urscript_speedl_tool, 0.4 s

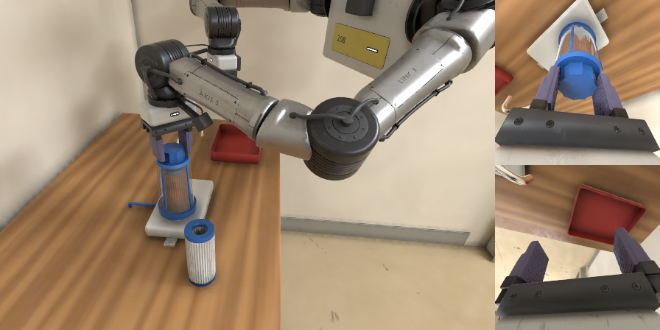R -58 306 846, 0 100 0, -38 0 93, 94. L -142 334 577, 0 100 0, -79 0 -61, 48. Base. Camera 529, 2 54 84, 100 -4 0

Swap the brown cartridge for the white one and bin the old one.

speedl(in_tool([0.000, 0.000, 0.000, 0.00, 0.00, 0.00]), a=5) # right
rq_move(0) # right
speedl(in_tool([0.000, 0.000, 0.000, 0.00, 0.00, 0.00]), a=5) # left
rq_move(84) # left
set_base([0.000, 0.000, 0.000])
